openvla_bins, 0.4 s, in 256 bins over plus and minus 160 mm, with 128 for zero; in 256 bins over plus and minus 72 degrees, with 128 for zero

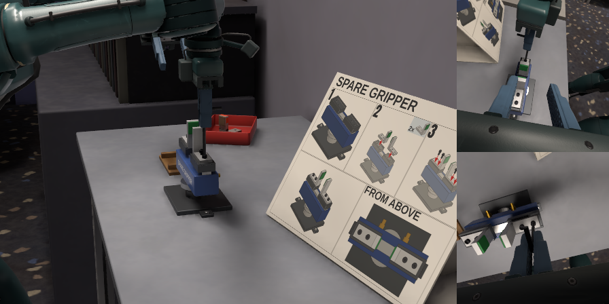R -43 -59 1304, 0 95 31, 21 31 -93, 5. L -106 -181 1422, 22 80 -56, -96 9 -26, 42. Base. Camera 541, 0 -95 -31

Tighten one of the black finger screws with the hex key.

128 129 126 129 214 156 0 128 128 128 128 128 128 98 128 128 128
